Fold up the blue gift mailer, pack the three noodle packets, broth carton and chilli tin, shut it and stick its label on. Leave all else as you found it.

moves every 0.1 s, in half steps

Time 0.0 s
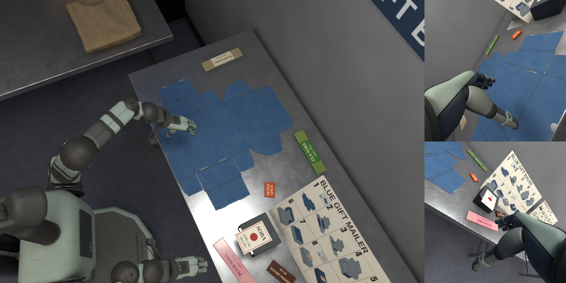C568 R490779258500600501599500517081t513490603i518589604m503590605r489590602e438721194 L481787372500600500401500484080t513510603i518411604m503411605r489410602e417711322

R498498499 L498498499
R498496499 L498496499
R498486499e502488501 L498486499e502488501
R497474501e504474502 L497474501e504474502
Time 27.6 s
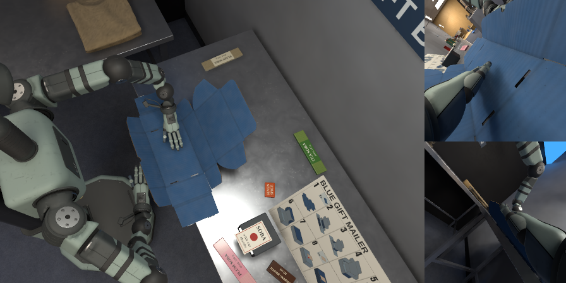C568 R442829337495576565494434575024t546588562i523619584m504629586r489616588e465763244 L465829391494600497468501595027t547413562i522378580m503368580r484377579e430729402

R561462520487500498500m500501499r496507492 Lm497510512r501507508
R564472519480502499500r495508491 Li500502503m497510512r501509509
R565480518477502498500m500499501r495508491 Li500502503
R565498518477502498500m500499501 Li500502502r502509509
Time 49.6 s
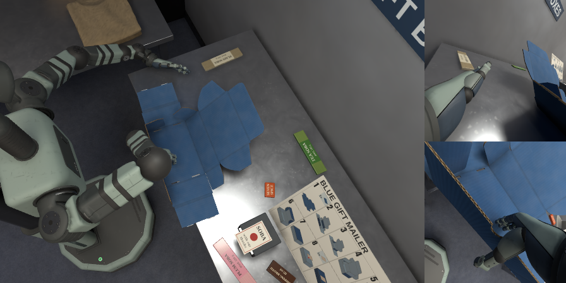C568 R458818356474596489588528537081t513494603i518589604m503591605r490591602e468712316 L466816450537526411408500461024t547413562i522380581m504372586r485381585e378768441

hold
hold
hold
Rm502497502 L499500497500500500500
hold
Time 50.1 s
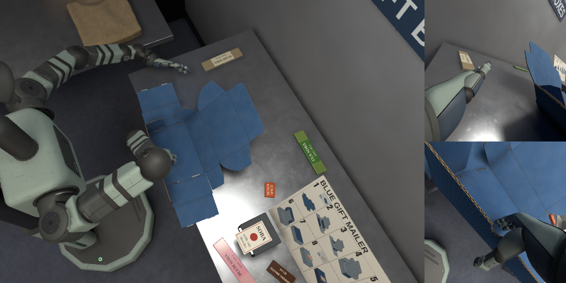C568 R458818356474596489588529537081t513493603i518589604m503591605r490591602e468712316 L466816450538526411408500460024t547413562i522380581m504372586r485381585e378768441

Lr500499499
Rt500501500m502496502 L502498496t507505503i499503504m500501502
Lt518525516i498508509m499509509
Lt513550531i497521518m499521515r502511509
Rm502496502 Lt488572539i496527519m499530515r503520514
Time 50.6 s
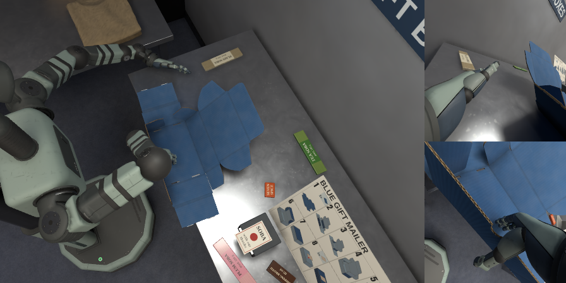C568 R458818356474596489588528537081t513494603i518589604m503591605r490591602e468712316 L466816450538526411408500461036t562433576i521388590m503380594r486382587e378768441

Lt456575528m500526511r504525515
Rm502495502 Lt456554514i498514507m500517506
Rt499500500 Lt470530501m500510502
Lt488513497r500505501
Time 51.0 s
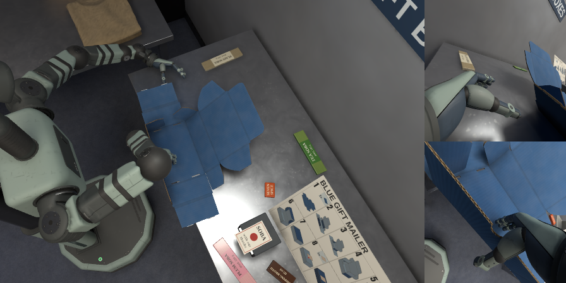C568 R458818356474596489588528537081t513494603i518589604m503591605r490591602e468712316 L466815450538526411408500461080t521505605i517410604m503407605r490407602e378768441

Lt492505498m500503500
hold
Rm502494502
hold
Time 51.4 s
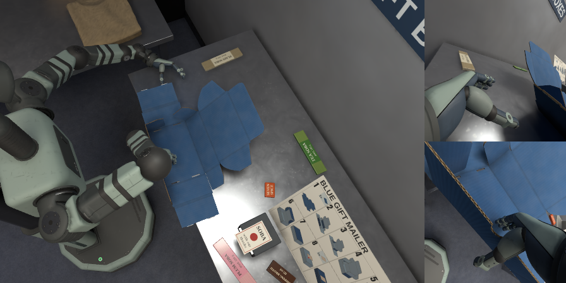C568 R459818356474596489588528537081t513494603i518589604m503591605r490591602e468712316 L466816450538526411408500461080t513510603i517411604m503410605r489410602e378768441

hold
hold
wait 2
Rm502493503
hold
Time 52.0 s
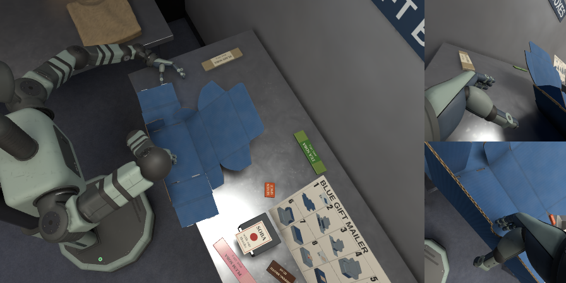C568 R459818356474596489588528537081t513494603i518589604m503590605r490591602e468712316 L466815450538526411408500461080t513510603i517411604m503410605r489410602e378768441

hold
hold
Rm502493502
hold
hold
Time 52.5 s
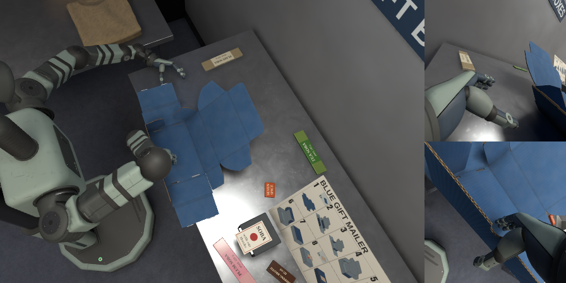C568 R459818356474596489588528537081t513494603i518589604m503590606r490591602e468712316 L466816450538526411408500461080t513510603i517411604m503410605r489410602e378768441

hold
hold
Rm502493501
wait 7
Rm501495502
hold
hold
hold
hold
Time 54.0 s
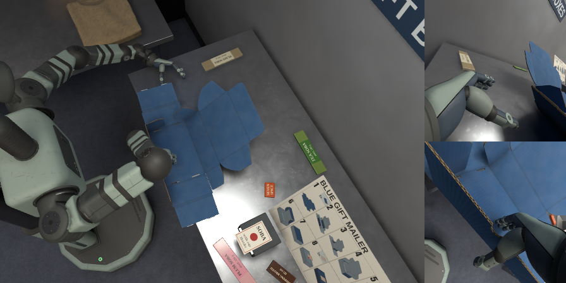C568 R458818356474596489588529537081t513494603i518589604m504589605r490591602e468712316 L466816450538526411408500461080t513510603i517411604m503410605r489410602e378768441

Rm501496502 L520490472500508500500t500494501i500501500m500501500r500502500
L540482448500516500500i500505501m500505500r500505500
L549478439498518499500t500495501i500505501r500505500
L546480440497516501500m500505500r500504500
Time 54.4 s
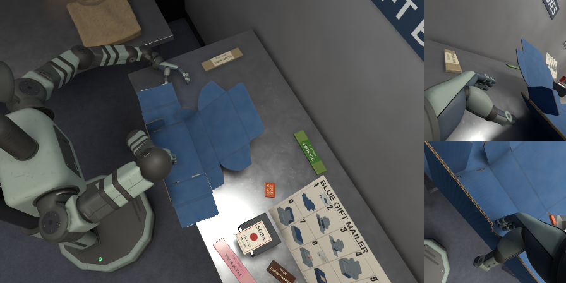C568 R459818356474596489588529537081t513494603i518589604m504589605r490591602e468712316 L473813441530525408405500469077t513505604i517415605m503414605r489414602e384767440

L539488441500516500500
Rm500497502 L530500441500514500500
L525508439499516502500r500501500
L524510441499518506500
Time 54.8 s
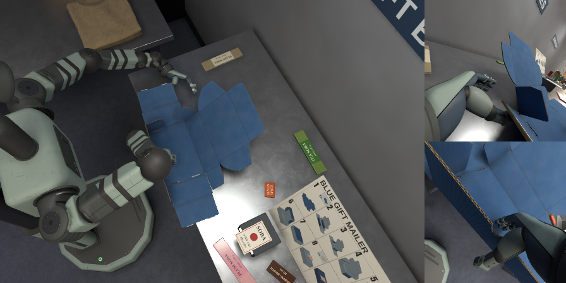C568 R458818356474596489588528538081t513494603i518589604m504589605r490591602e468712316 L480812429518524405402500481075t513504604i517416605m503416605r489416602e391767436

L523510442496516518500
Rm501498502 L520508445492512531500
L518504449487508547500
L516500452485506555500
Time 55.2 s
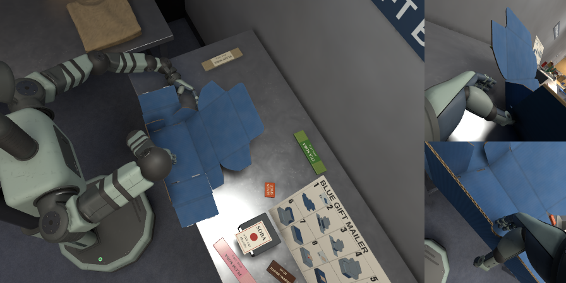C568 R459818356474596489588528538081t513494603i518589604m504589606r490591602e468712316 L484814417504520402403476492075t512505604i517416605m503416605r489416602e400764433

L512498452487506549500
Rm500499501 L505498452488508534500t500499501
L487492458491508505500t501499501
L469486467494504480500
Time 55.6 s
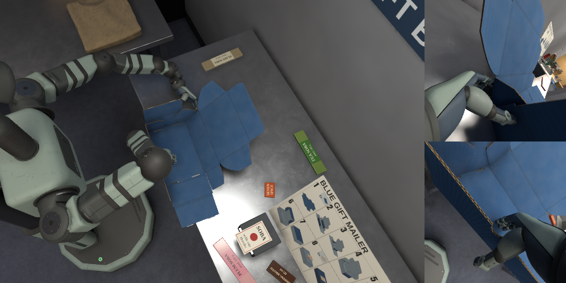C568 R459818356474596489588528538081t513494603i518589604m504588606r490591602e468712316 L485813407494510401411454500075t512504605i517416605m503416605r489416602e404761431

Rm500500501 L457482473496504467500
L457478473497504465500i500502500
Rm500500501 L469474476498500481500t501498501i500503501m500501500r500503500e454508522
Rt501500500 L486470482498496504500t500493501i500505501m500503500r500505500e469492518
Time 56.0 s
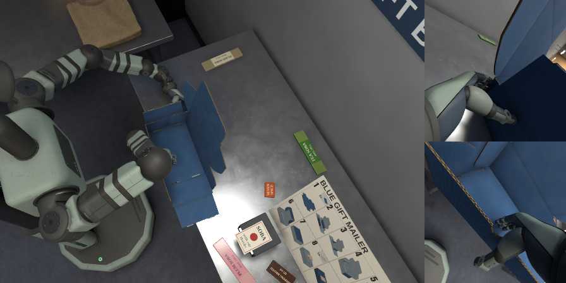C568 R458818356474596489588528538081t513494603i518589604m503589605r490591602e468712316 L476808403495509401404473502075t512504605i517416605m503416605r489417602e391762438

Rm500501501 L500466487499494520500r500502500e486480515
L508466488500492529500t501494501
L510474478503490521500
Rm501502501 L510490465506486510500
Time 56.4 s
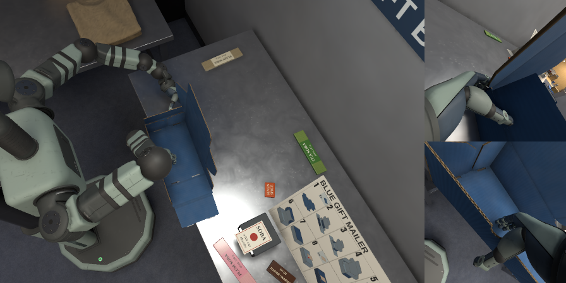C568 R458818356475596489588528538081t514494603i518589604m503588605r490591602e468712316 L477803401500509400409458496071t506502605i517420606m503418605r489416601e388758442

L509500458510484503500i500501500
L507506457512486497500t507494501
Rm503503501 L501514465513486491500i500501500m500502500
R491514496 L495522478514488485500
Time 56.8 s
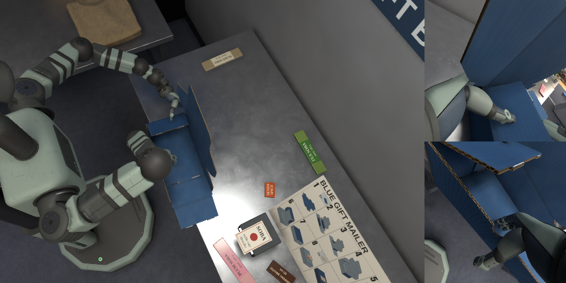C568 R459818356474596489588528537081t514494603i518589604m502588605r490591602e468712316 L479804395511517402409462483069t513501605i517421606m503418605r489416601e384759443

Rm503504501 L490522489514492480500t500497500
Rt499500500 L489522495513494482500t499499500
L492524498509496486500
L494526499t496502499
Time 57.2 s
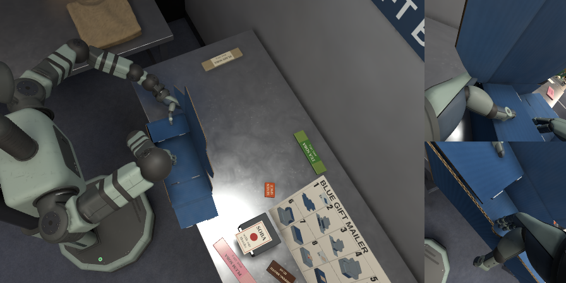C568 R458818356474596489588529537081t514494603i518589604m503589605r490591602e468712316 L478807394518524405406476477064t517497606i517421606m503419605r490417602e381761443

Rm503504501 L496520498501500498500
Lt495503499i500499499
Rm504504501 Li500500499m500502500
Lt494502500
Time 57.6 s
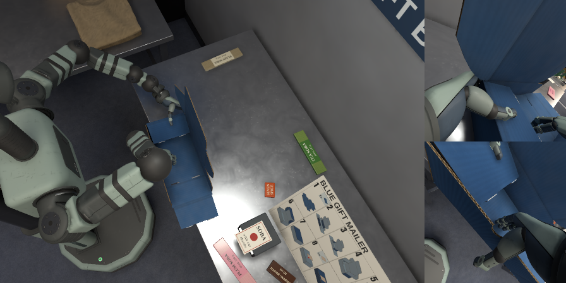C568 R458818356474596489588529537081t513494603i518589604m503589606r490591602e468712316 L478808394518524405405477477065t519498605i517421605m503419605r490418602e381762443

Li500501500m500503500
hold
Rm504505500
hold
hold
Lm500502500
Rm504506500
hold
hold
Rm504506499
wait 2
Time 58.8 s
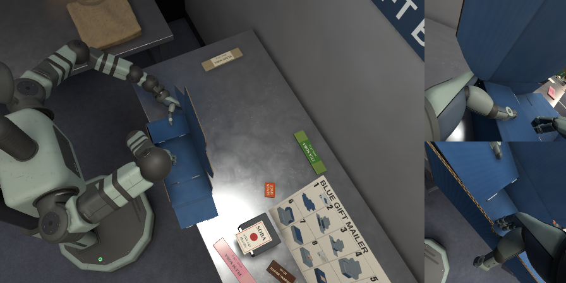C568 R458818356474596488588529537081t513494603i518589604m503590605r490591602e468712316 L478808394518524405405477477065t519499605i517422605m504420605r490418602e381762443

hold
hold
Rm504506500
hold
hold
hold
Rt499500500
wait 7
Rm504506501
hold
hold
hold
hold
Rm504507499
hold
hold
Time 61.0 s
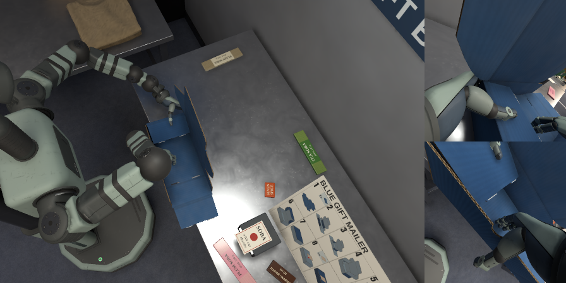C568 R458818356474596488588529537081t513494603i518589604m503589605r490591602e468712316 L478808394518524405405477477065t519499605i517422605m504420605r490418602e381762443

Rm504507499
hold
hold
hold
hold
Rm504507500
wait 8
Rt500500501m503508499
hold
Rt500501500
hold
hold
hold
hold
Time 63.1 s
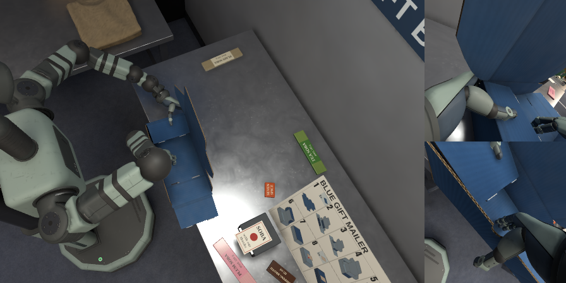C568 R458818356474596488588529537081t513494603i518589604m503590605r490591602e468712316 L478808394518524405405477477065t519498605i517422605m504420605r490418602e381762443

R485494495t499506503i500497501m501499500r500496501
R477470491t499506502i500494501m500494500r500492501
R485432495t500505501i500491501m499487500r500489500
R490402497501498503500t500499500i500490500m499488500r500489500
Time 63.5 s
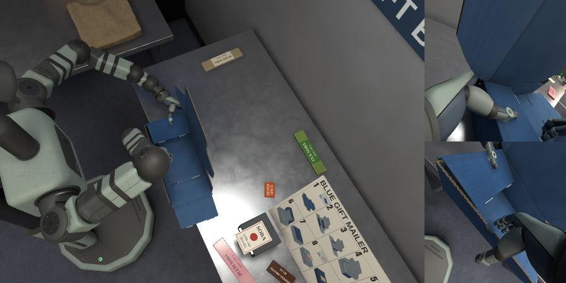C568 R455808355471595488587531538070t513499605i518581605m504583605r490581602e467706314 L478809394518524405406477477066t519500605i517422605m504421605r489418602e381762443

R493406505503488499500t500498500i500489500m500489500r500489500
R496426518505474498500i500490500m500489500r500495500
R499456535508454497500i500495500m500495500r500495500e503484470
R499482548511438496500t500499500i500497500m500495500r500496500e514508480
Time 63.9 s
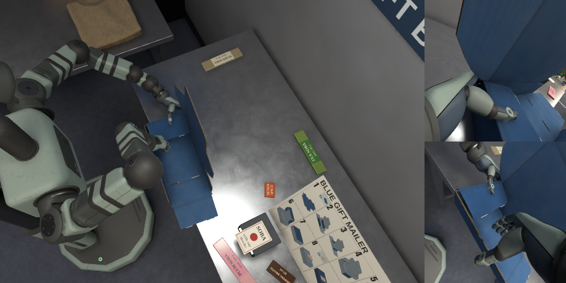C568 R455794361477596485575527561062t513497605i518571605m504572605r490573602e464695306 L478808394518524405406477477066t519500605i517422605m504421605r489418602e381762443

R498492555513432495500t500518501i500492500m500496500e518518486
R497494556513430495500t500500499i500499500m500499500r500499500
R498494555513428495500t500501499m500499500r500499500
R498494555514428493500t500498499
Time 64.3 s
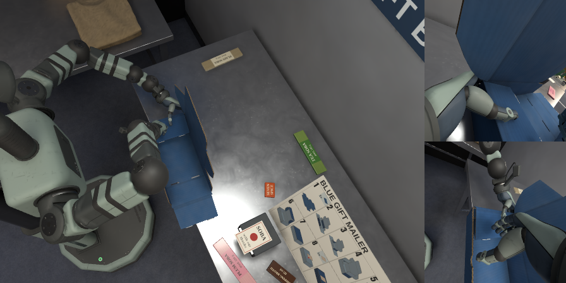C568 R455793373489598486533517593056t512501605i518569605m504570605r490571602e468699304 L478808394518524405406477476067t519501605i517422605m504421605r489418602e380762443

R498496555516428494500t500503500
R498496555515428496500t500505500
R497496552513430495500t500504500
R496502549512438494500t500504500
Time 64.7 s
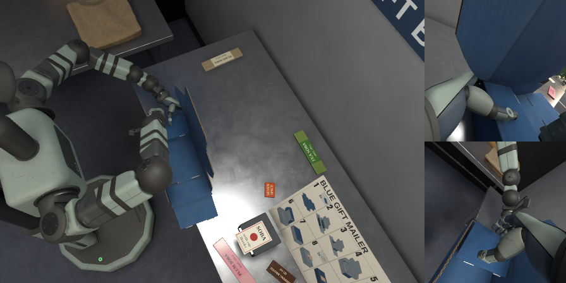C568 R455792386499600493481507598051t513506605i518570605m504570605r490570602e469703306 L478809394518524405406477476067t519501605i517422605m504421605r489418602e380762443

R494522539506456496500t501512500i500493500m500497500
R494542526500476496500t502526496i499485498m500492499
R497550512497490496500t500500499i500501500m500501500
R497550505495498497500t499493500e501538525
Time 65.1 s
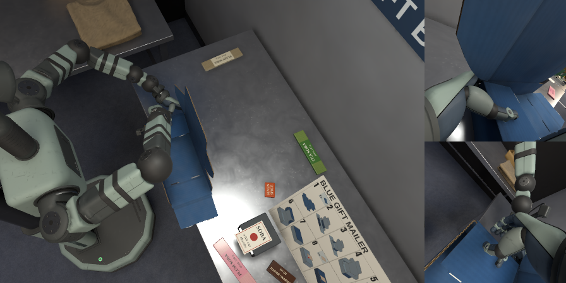C568 R454801392503600493465508593033t514519604i517563605m504566605r490570602e468710314 L478809394518524405406477477067t519501605i517422605m504421605r489418602e380762443

R498548499495500497500
R499546497496500498500
R501546494496502498500t500497500
R502548492496502498500t500498500
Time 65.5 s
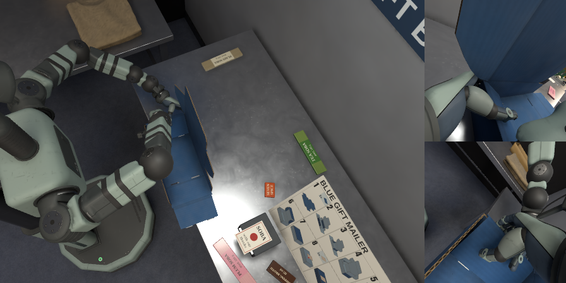C568 R454811391504599489466512593049t512508604i518570605m504570605r490570602e468716318 L478809394518524405406477476067t518501605i517422605m504421605r489418602e380762443

R500546496t500499500
R498538499
R498522499
R499508497t501502501
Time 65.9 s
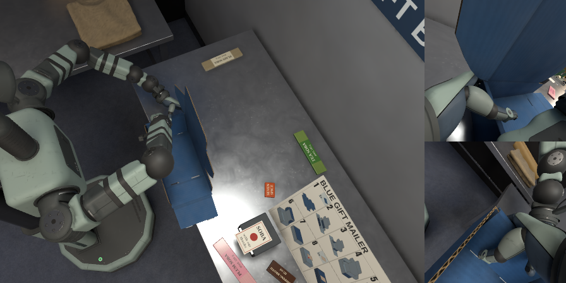C568 R455817391504599488466512593051t512506604i518570605m504570605r490570602e468721320 L478809394518524405406477476067t518501605i517422605m504421605r489418602e380762443

R499502497t501503501
hold
Rt501500500i500498500m500498500r500498500 L496508500
R498500499i500495500m500495500r500495500 L496504500
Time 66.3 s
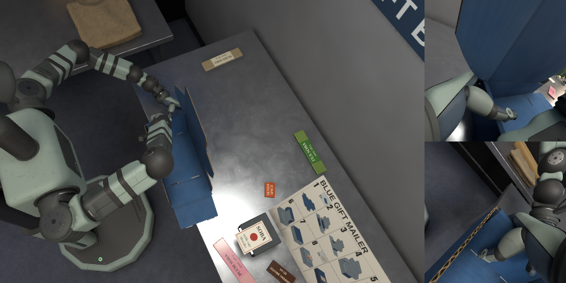C568 R455817391504599488466512593050t512506605i518569605m504569605r490569602e468722320 L478809394518524405406477476067t518501605i517422605m504420605r489418602e380762443

R497500501t500498500 L496500500
R497498501i500495500m500495500r500495500 L496494500
R497498501i500495500m500495500r500495500 L498490499
R499498502t500499500i500495500m500495500r500495500 L499488497
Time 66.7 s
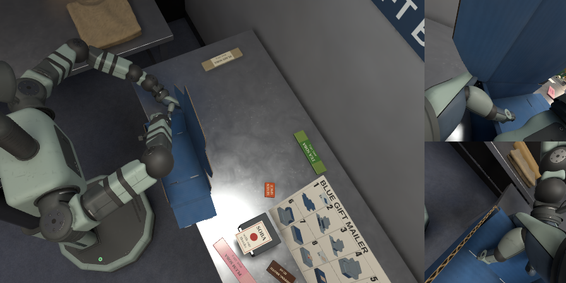C568 R454817392504599488466512593047t513503605i518562605m504563605r490563602e468722321 L477807394518524405406477476066t513500605i517422605m503421605r489418602e380761443

R499500502i500495500m500495500r500495500 L499488497
R497500501i500494500m500495500r500495500
R497498501t499500500i500499500m500495500r500495500 Lt500504499i500496500m500496500r500499500
Rt500511500i500496499m500499499r500495500 Li500495500m500495500r500498500
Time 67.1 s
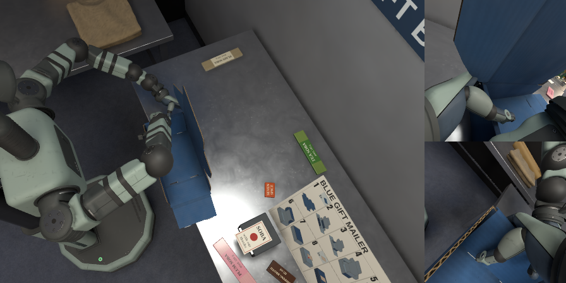C568 R454817393504599488466512593046t513500604i518559606m504558606r490558603e468722321 L477806394518524405406477476069t513501605i517420605m503419605r489418602e379760444

Rt501530497i499487496m500495498r500496499 L499498497t500504500
Rt503546489i499478491m500491496r500494498 Lm500499500
Rt503543487i499477490m500489496r500492497
Rt504535485i499475489m500487496
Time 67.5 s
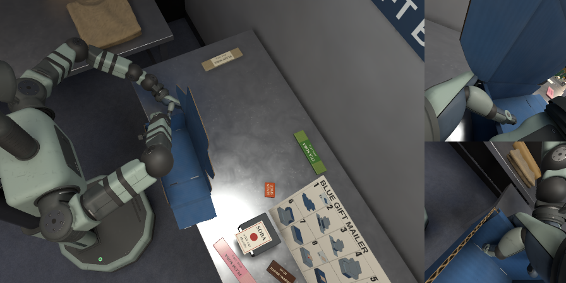C568 R454817393504599489466512593020t512520604i515553603m503553603r490553601e468722321 L477806394518524405406477477075t513505605i517417605m503417605r489416602e379760444

Rt504535484i500470487m501483495
Rt505535483i501470486
Rt504535482i498470485m501484494r500497499
Rt504529485i498474487m500487495r500499500
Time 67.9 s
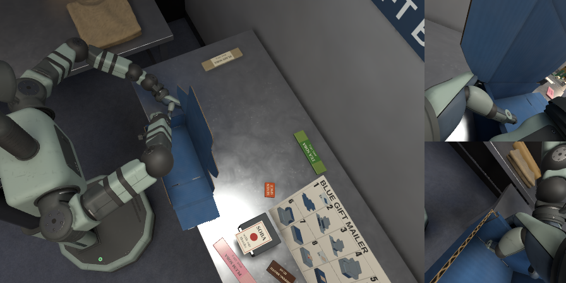C568 R454817393504599489466512593004t513528602i518543604m506545603r490549600e468722321 L477806394518524405406477476075t514504605i517417605m503417605r489416602e379760444

Ri498474486m499487495 Lt498500499
R499500497t504531483r500499501 L499498497
R500500500t505533482
hold
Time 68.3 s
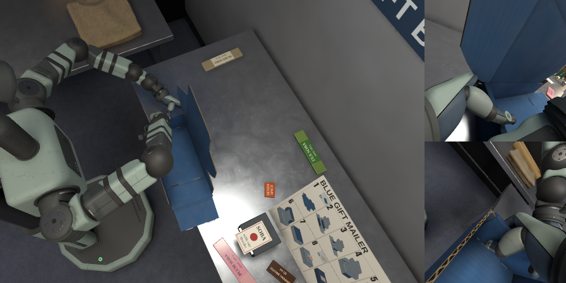C568 R454818393504599489466512593003t513526603i517542604m502542604r490548601e468722321 L477806394518524405406477476075t512504604i517417605m503417605r489416602e379760444

R497498501r501497499
R497498501 L499498497
hold
R498498499
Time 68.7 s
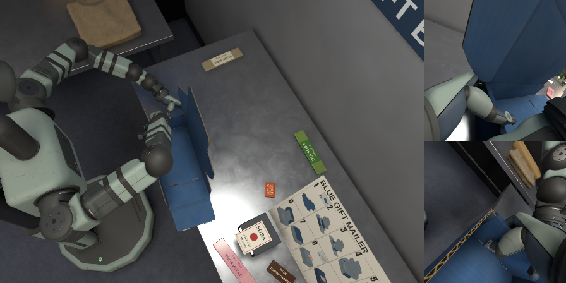C568 R454817394504599489466512593003t513526603i517542604m502542604r490546600e468722322 L477806394518524405406477476075t512504604i517417605m503417605r489416602e380760444

hold
Lt500500501
hold
hold
